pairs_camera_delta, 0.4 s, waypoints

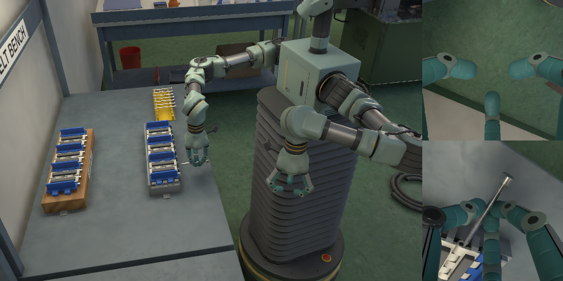R -52 83 1398, 1 81 58, 18 57 -80, 3, tips 0 -17 146, 6 2 148, -6 2 148. L 227 144 1088, 1 82 58, 26 -56 79, 36, tips 0 26 132, 23 -13 132, -22 -13 132. Base. Camera 942, -1 -81 -58

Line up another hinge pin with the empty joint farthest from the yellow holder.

R: position x=+0 y=+8 z=+5 rotation rx=-0.3 ry=-0.1 rz=+0.1 grip=-3 thumb thumb_x=+0 thumb_y=+3 thumb_z=-1 index index_x=-8 index_y=-3 index_z=-4 middle middle_x=+8 middle_y=-3 middle_z=-4 | L: position x=+0 y=+0 z=+0 rotation rx=-0.1 ry=+0.0 rz=+0.0 grip=-1 thumb thumb_x=+0 thumb_y=+1 thumb_z=+0 index index_x=+0 index_y=+0 index_z=+0 middle middle_x=+0 middle_y=+0 middle_z=+0 | base forward=+0 left=+0 turn_left=+0.0
